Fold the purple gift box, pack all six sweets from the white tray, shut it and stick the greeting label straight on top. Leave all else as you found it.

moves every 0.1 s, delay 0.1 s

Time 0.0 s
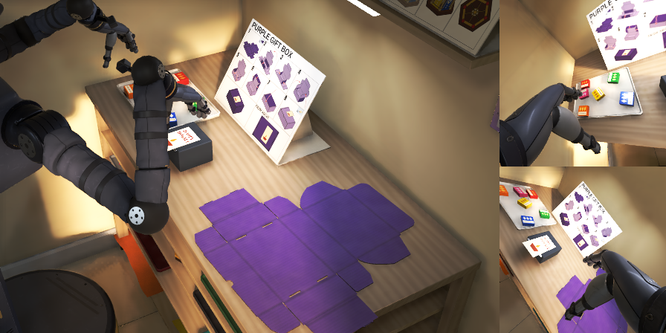C538 R455726584500600500560500580096t515488623i521606624m504606625r487607622l472604602e442742517 L401734682500600500440500420096t515512623i521394624m504394625r487393622l472396602e328724703

hold
R500498500 L500498500
R500492500e500492500 L500492500e500492500
R499485500e500485500 L500485500e500484500
R499478500e500478500 L499478500e500479500
R499473500e501474500 L499474500e501476499
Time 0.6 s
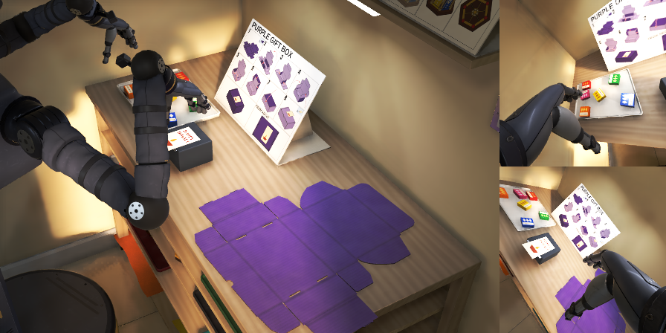C538 R455722584500600500560500580096t515488623i521606624m504606625r487607622l472604602e442738517 L402729682500600500440500420096t515512623i521394624m504394625r487393622l472396602e328720703

R500473500e501474500 L500474500e501475499
R500476500e500477500 L500476500e501477500
R500479500e500479500 L500478500e500478500
R500480500e500480500 L500479500e500479500
R500481500e500481500 L499481500e500481500
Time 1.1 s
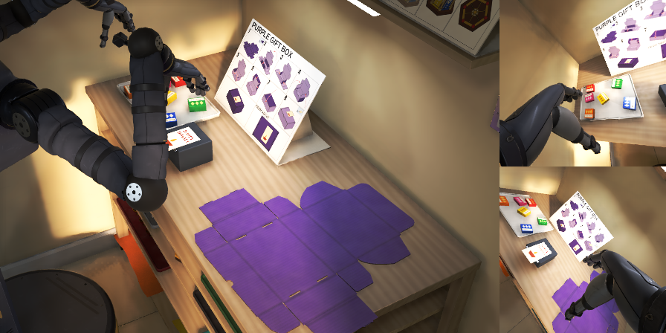C538 R455709584500600500560500580096t515488623i521606624m504606625r487607622l472604602e442725517 L402716682500600500440500420096t515512623i521394624m504394625r487393622l472396602e328708702

R500481500e500481500 L499482500e500482500
R500481500e500482500 L500482500e500482500
R500481500e500481500 L500481500e500480500
R500482500e499482500 L500481500e500481500
R499486500e498486500 L500486500e499484501
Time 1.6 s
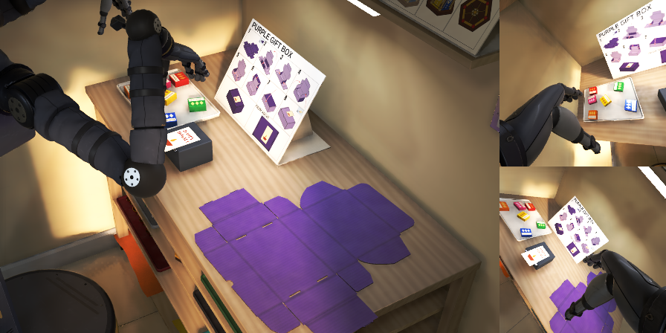C538 R455698584500600500560500580096t515488623i521606624m504606625r487607622l472604602e442715517 L401706682500600500440500420096t515512623i521394624m504394625r487393622l472396602e328698702

R499493500 L500493500
hold
hold
L500499500
hold
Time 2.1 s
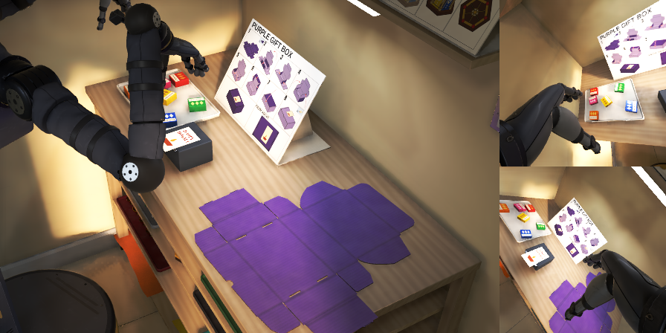C538 R455696584500600500560500580096t515488623i521606624m504606625r487607622l472604602e442712517 L402703682500600500440500420096t515512623i521394624m504394625r487393622l472396602e328694703

hold
B500500497
B499500491
B498500484
B496500477
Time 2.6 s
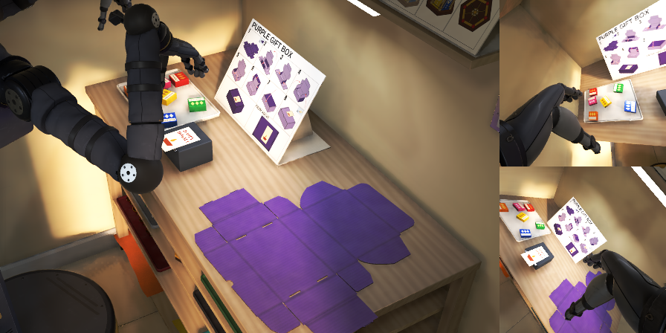C538 R455696582500600500561500579096t515488623i521606624m504606625r487607622l472604602e441711516 L403703681500600500439500421096t515512623i521394624m504394625r487393622l472396602e329694702

R500500498 L500499498 B496500470
B495500464
B494500458
L501500500 B493500452
R499499499 B492500446
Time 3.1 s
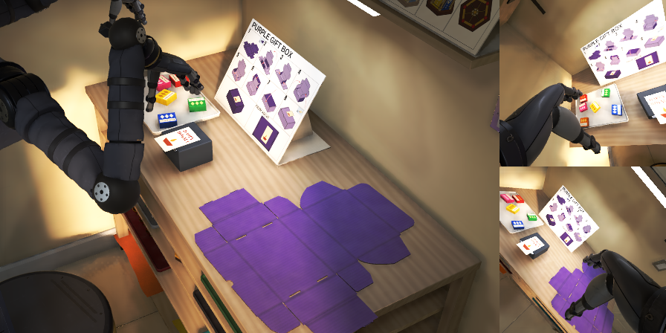C538 R452696562500600500571500571096t515488623i521606624m504606625r487607622l472604602e431712500 L413703668500600500430500429096t515512623i521394624m504394625r487393622l472396602e341694699

R499499498 B492500440
B491501435
B490501431
B490501428
L499499499 B489501425
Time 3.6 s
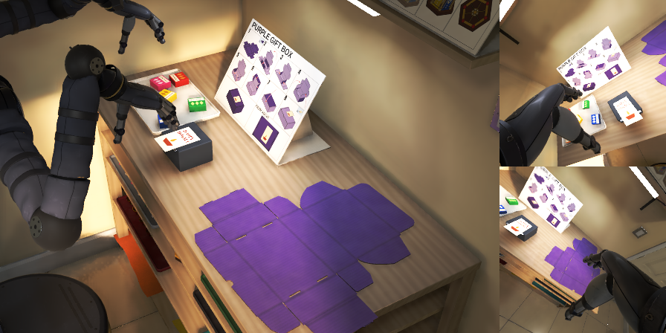C538 R440696528500600500585500552096t515488623i521606624m504606625r487607622l472604602e406712475 L427703640500600500415500447096t515512623i521394624m504394625r487393622l472396602e364694688

R499500500 B489501421
B488501419
B488501416
B488501415
B488501414
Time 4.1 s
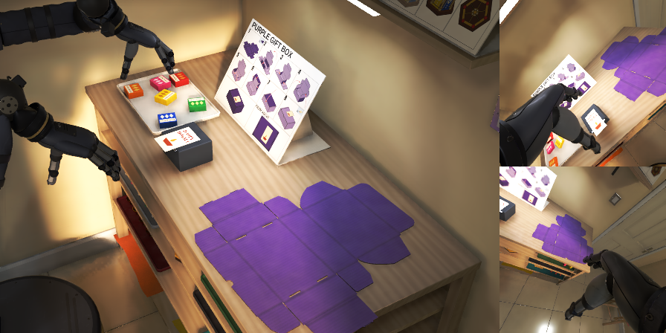C538 R414696491500600500597500525096t515488623i521606624m504606625r487607622l472604602e366712450 L434703602500600500403500475096t515512623i521394624m504394625r487393622l472396602e388693666

B488501413
B488501413
B488501414
B488501416
B488501418
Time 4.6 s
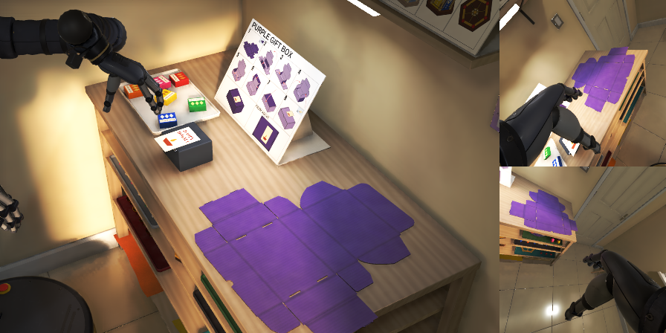C538 R375696462500600500600500493096t515488623i521606624m504606625r487607622l472604602e317712438 L430703560500600500400500507096t515512623i521394624m504394625r487393622l472396602e406693636

B489501420
B489501423
B490501426
B490501430
L500500501 B491501435
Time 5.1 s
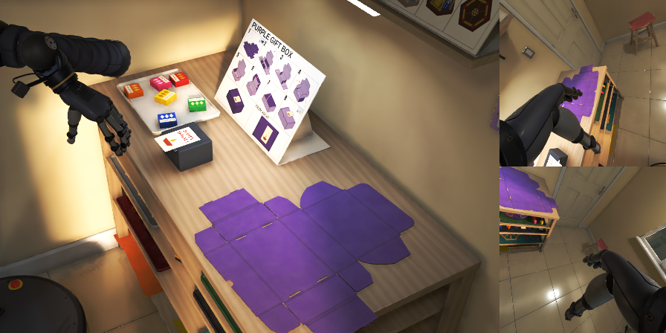C538 R334696447500600500594500465096t515488623i521606624m504606625r487607622l472604602e271712441 L414703526500600500406500535096t515512623i521394624m504394625r487393622l472396602e413693605

B491501440
B492501445
L501500501 B493501450
L501500501 B494501456
R502500500 B495501462
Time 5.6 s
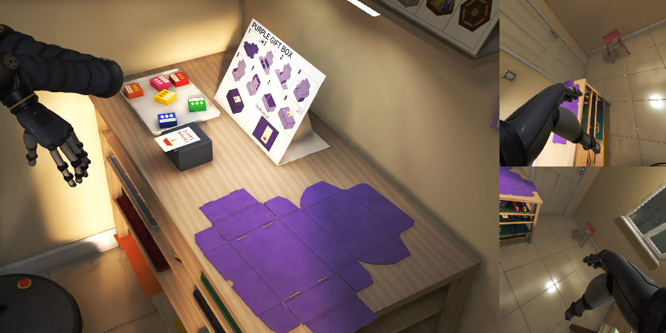C538 R303696444500600500584500446096t515488623i521606624m504606625r487607622l472604602e238712452 L397703505500600500416500553096t515512623i521394624m504394625r487393622l472396602e412694581

B496501468
L501500501 B496500475
B497500482
R501499501 L501500502 B499500489
L501500501
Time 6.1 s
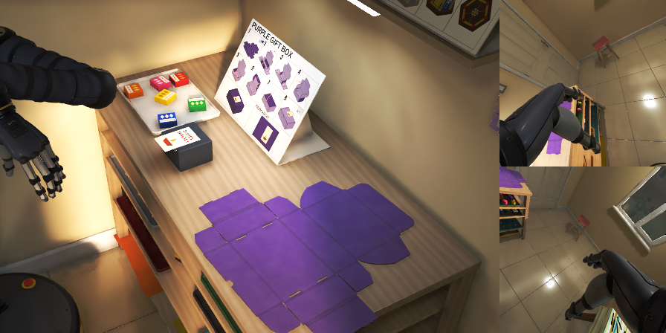C538 R288696445500600500579500438096t515488623i521606624m504606625r487607622l472604602e223712460 L388703497500600500421500561096t515512623i521394624m504394625r487393622l472396602e410694570

B507500499
B518500502
B531500502
B543500502
B553500503
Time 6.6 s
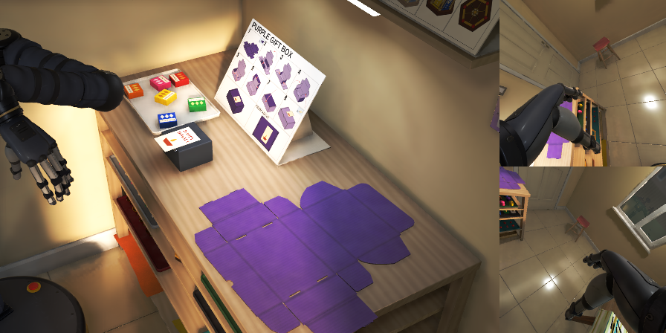C538 R296695440500600500579500439096t515488623i521606624m504606625r487607622l472604602e228712456 L395703492501600500421501561096t515512623i521394624m504394625r487393622l472396602e416694566

R503501498 B560500505
B563501506
B564501507
B563500505
B558500504
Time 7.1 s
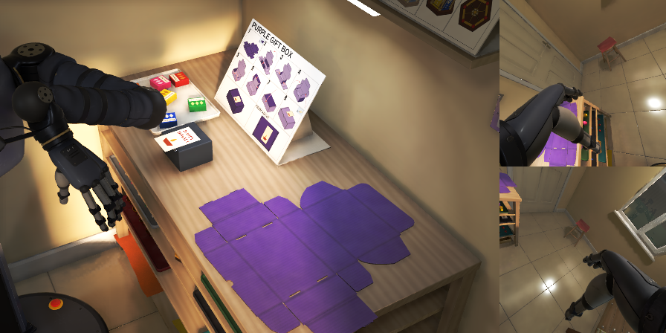C538 R325696420500600500580500441096t515488623i521606624m504606625r487607622l472604602e256711436 L424703474500600500419500559096t515512623i521394624m504394625r487393622l472396602e441694550

B550500506
B539500505
B528500503
B515500502
B505500504
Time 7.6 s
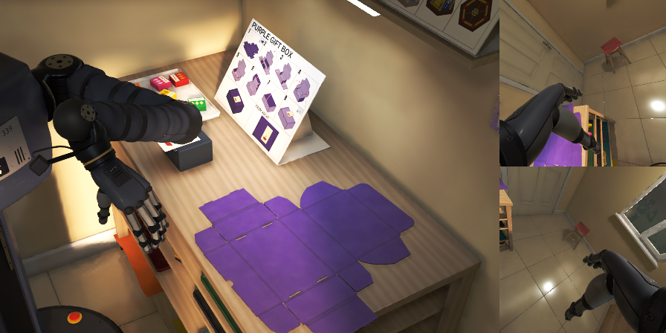C538 R345696407500600500581500442096t515488623i521606624m504606625r487607622l472604602e277711420 L443704462500600500419500558096t515512623i521394624m504394625r487393622l472396602e460694537

B502500512
B505500524
R503500500 B509501536
L505502500 B512501546
B515501554
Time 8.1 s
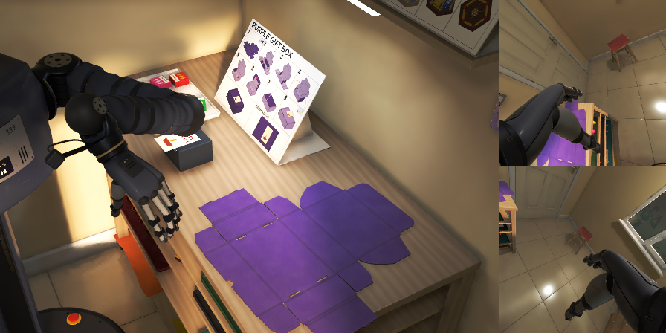C538 R357696406500600500586500448096t515488623i521606624m504606625r487607622l472604602e287711415 L450703469500600500414500552096t515512623i521394624m504394625r487393622l472396602e463694542

L501500502 B517501561
B519501568
B520502573
R502500501 B522502577
B522502579
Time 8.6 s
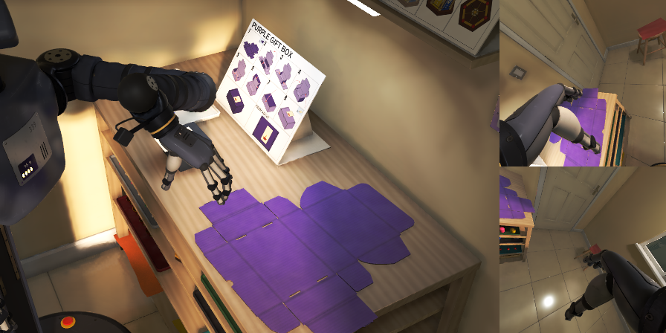C538 R399696409500600500596500471096t515488623i521606624m504606625r487607622l472604602e327711401 L474703494500600500404500529096t515512623i521394624m504394625r487393622l472396602e468694566

B522502578
B522502578
B521502575
B519502570
B518501564
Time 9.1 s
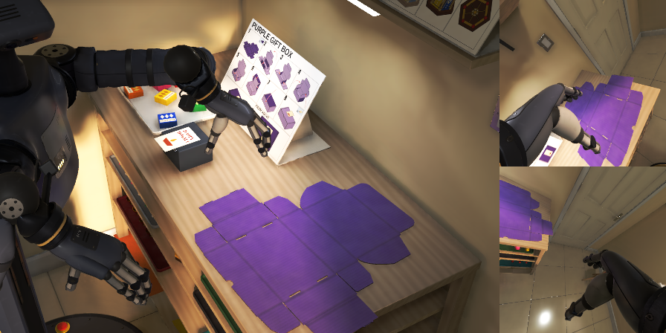C538 R446696426500600500600500499096t515488623i521606624m504606625r487607622l472604602e379711397 L493703528500600500400500500096t515512623i521394624m504394625r487393622l472396602e466694596

B516501557
B513501549
B510501540
B508501529
R498499499 L499499499 B505501518
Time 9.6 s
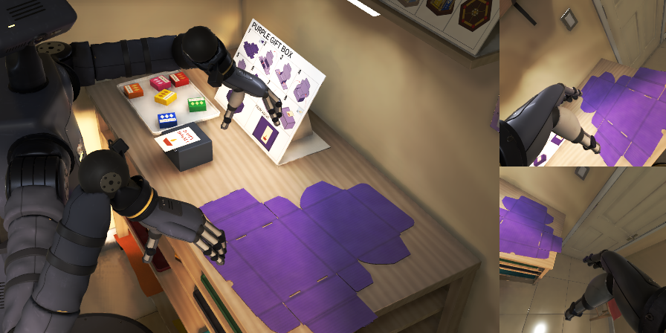C538 R471696443500600500598500518096t515488623i521606624m504606625r487607622l472604602e413711403 L499703552500600500402500482096t515512623i521394624m504394625r487393622l472396602e460694616

R498500498 L499499498
R498500498
hold
L500500500
hold
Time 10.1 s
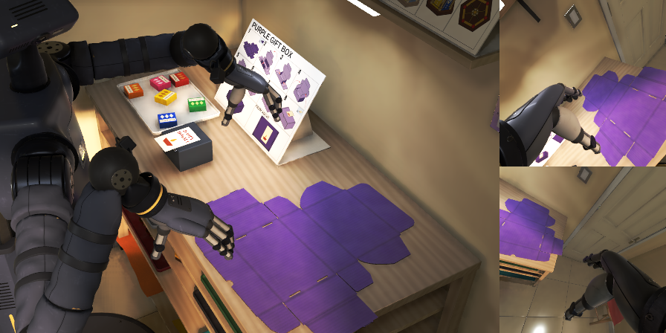C538 R473696444500600500598500519096t515488623i521606624m504606625r487607622l472604602e419711404 L499703554500600500402500480096t515512623i521394624m504394625r487393622l472396602e459694618

hold
hold
hold
hold
hold
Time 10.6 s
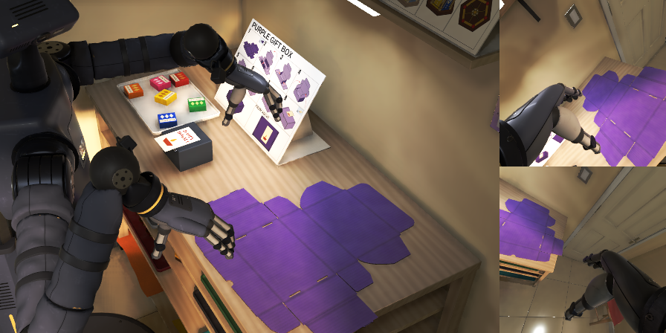C538 R473696445500600500598500520096t515488623i521606624m504606625r487607622l472604602e419712405 L500703554500600500402500480096t515512623i521394624m504394625r487393622l472396602e459694618

B500500500
Lm500503500
Li498500500m500520498r500513502l500503502
Li496500500m500547483r500540494l502524507
Li495500500m502556459r502561468l506556494
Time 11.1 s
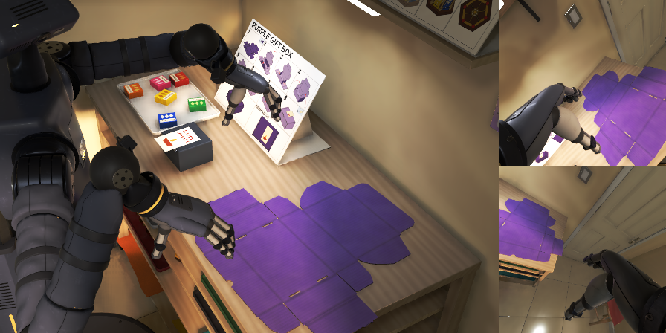C538 R474696445500600500598500520096t515488623i521606624m504606625r487607622l472604602e419712405 L500703554500600500402500480096t515512623i520394624m504406624r487401623l472398603e459694618

Lm502540454r503552450l507561465
Li498500500m502516467r502525454l504539454
Lr501505474l502510464
Lm500501496l500500488
Ll501500498
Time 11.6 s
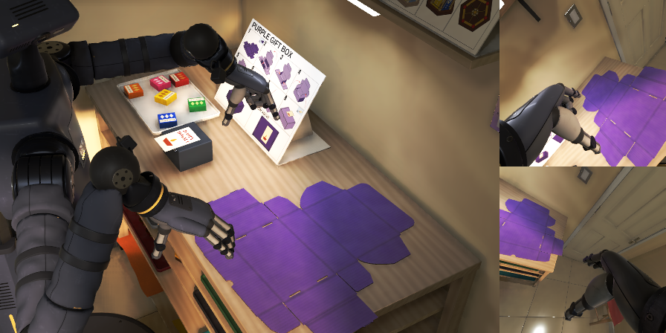C538 R474696445500600500598500520096t515488623i521606624m504606625r487607622l472604602e419711405 L500703554500600500402500480072t515512623i516395624m506456576r490460568l478462563e459694618

Rm500497500 Lm500500499r500500498l501500498
Ri498500500m500480498r500487501l500497502 Ll500499497
Ri496500500m501453483r500460494l502476507 Lr500500499l500499497
Ri495500500m502444459r502439468l506444494
Rm502460454r503449451l507439465
Ri498500500m501484467r502475452l504461454
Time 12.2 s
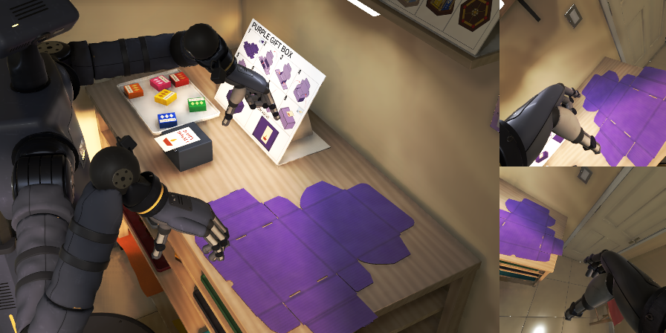C538 R474696445500600500598500519080t515488623i517606624m505560608r487565614l474577609e419711405 L500703554500600500402500480072t515512623i516394624m506456574r490460566l479461560e459694618

Rm501497486r501495473l502490464
Rl500500488
Rt500501500i500499500l501501495 Lt500498500i500501500
R505506503500499500500t500504501i500496501m500500499r500500499l501500497 L501508499500503500500t500495501i500505501e498501506
R512515508500498500500t500504501l501500498 L503519498500506500500t500497501e495502513
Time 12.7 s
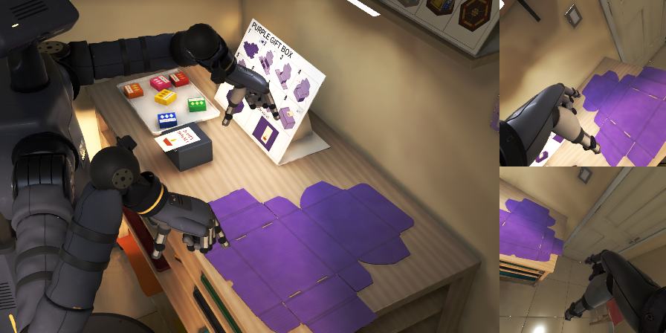C538 R474696445500600500598500519071t515488623i516605624m506544575r490540566l478538562e419711405 L500703554500600500402500480071t515512623i516395624m506456574r490460566l479461560e459694618

R518526515500496499500l500500499 L506533498500511500500t500496501
R520535522500495499500t500504501i500497501 L509545498500515500500t500496501i499504501e491513522
R521541526501494499500t500506501i500493501 L510553497500517500500t500494500i499505500e490517522
R520542527501494498500t500502500i500497500 L510553496499517500500t500498501i500503501
R518542528501494498500t500504500i500496500 L509554495499518500500t500488502i501514502m500500498r500500499l500500499
